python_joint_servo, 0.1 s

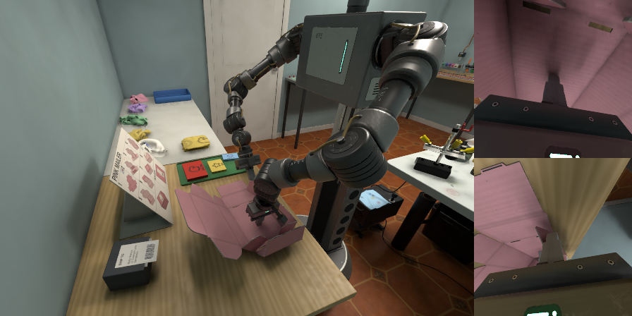R joints 50 24 -96 90 -37 -12 42, 390 -24 52, -6 57 -82, -100 -10 0, 0. L joints 60 27 -108 83 -44 -15 55, 452 169 17, 2 -21 -98, 99 10 0, 0. Torso joints 905. Base. Camera 729 685 667, -29 -80 -53, -94 35 0
right.servo_j([0.873, 0.426, -1.682, 1.565, -0.641, -0.201, 0.733])
right.gripper.move(0.000)
left.servo_j([1.045, 0.475, -1.886, 1.444, -0.765, -0.270, 0.962])
left.gripper.move(0.000)
torso.move(0.905)
base.move(0.000, 0.000, 0.000)

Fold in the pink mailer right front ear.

right.servo_j([0.943, 0.292, -1.671, 1.450, -0.778, -0.184, 0.837])
left.servo_j([1.036, 0.469, -1.889, 1.420, -0.750, -0.261, 0.947])
base.move(0.000, 0.000, 0.001)
